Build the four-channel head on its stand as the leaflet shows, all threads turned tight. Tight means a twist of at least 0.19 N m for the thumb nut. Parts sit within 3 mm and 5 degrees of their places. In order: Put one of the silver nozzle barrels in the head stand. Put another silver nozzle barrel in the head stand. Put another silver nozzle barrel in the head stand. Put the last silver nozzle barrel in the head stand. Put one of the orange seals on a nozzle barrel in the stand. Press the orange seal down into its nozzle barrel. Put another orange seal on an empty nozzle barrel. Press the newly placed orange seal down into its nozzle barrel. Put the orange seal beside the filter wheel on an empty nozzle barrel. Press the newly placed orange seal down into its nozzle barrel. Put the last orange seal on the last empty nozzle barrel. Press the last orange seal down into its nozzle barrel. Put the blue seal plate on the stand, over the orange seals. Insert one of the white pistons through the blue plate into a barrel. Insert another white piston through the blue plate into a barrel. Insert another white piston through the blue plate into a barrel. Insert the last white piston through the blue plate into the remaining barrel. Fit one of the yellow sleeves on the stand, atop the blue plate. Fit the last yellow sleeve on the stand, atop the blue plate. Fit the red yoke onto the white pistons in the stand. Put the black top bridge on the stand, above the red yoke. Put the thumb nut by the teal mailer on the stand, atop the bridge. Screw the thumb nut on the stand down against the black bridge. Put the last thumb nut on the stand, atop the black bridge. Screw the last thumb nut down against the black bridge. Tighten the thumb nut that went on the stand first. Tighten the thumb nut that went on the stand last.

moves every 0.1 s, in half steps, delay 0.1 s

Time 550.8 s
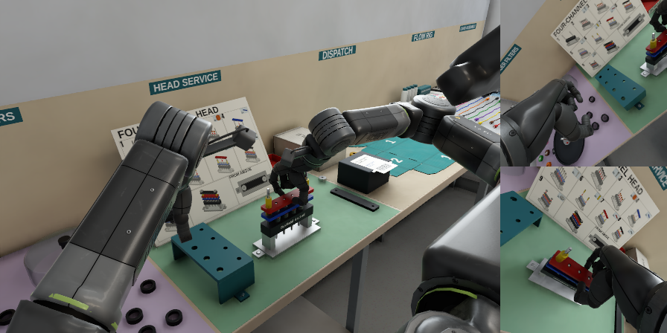C524 R519605434503600502437500577017t517525607i517569608m506545562r490543556l478542551e603565454 L468581373500600500550500413016t517475606i517431607m506457574r490459566l478461560e462562280

Rt499495500i499506500m500499504r500499504l500499503
Rt500496500m500499506
Rr500498507l501498506
Rm500500506r500499504l500499503
Rm500500506
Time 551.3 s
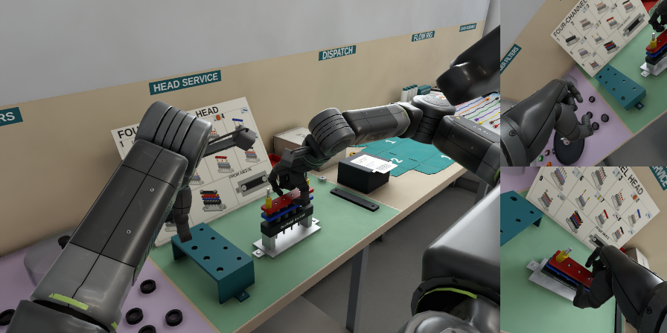C524 R519606434503600502437500577025t516519607i516575608m506544568r490541561l478540555e603565454 L468581373500600500550500413016t517475606i517431607m506457574r490459566l478461560e462562280

Rm500499505r500500502l500500502
R502488501500498500500r500500502e501490498
R504470501500496500500m500500501r500500502e504482498
R514446508502488501500m500500501r500500502l501500502e523474502
R527424517502474501500e547472506
